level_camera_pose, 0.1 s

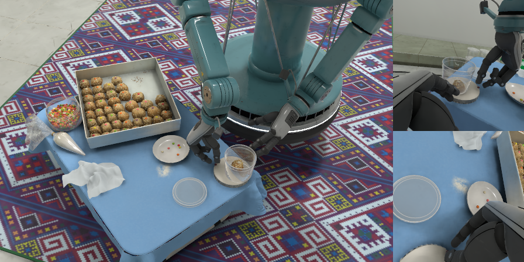R 55 819 689, 42 89 -16, -83 45 32, 1, tips 15 35 124, 16 58 125, 6 44 74. L 166 813 768, -77 63 10, 12 0 99, 95, tips 15 8 124, 21 -102 125, 4 -102 126. Camera 851, 1 72 70, 100 -2 0
R514705422542589484417545532001t500500500i500500500m500500500 L542703442423563510512500599095t500500500i500500500m500500500

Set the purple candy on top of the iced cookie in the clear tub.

R515705422542589484417545532001i500501500m501500500 Lt500500501m500501500
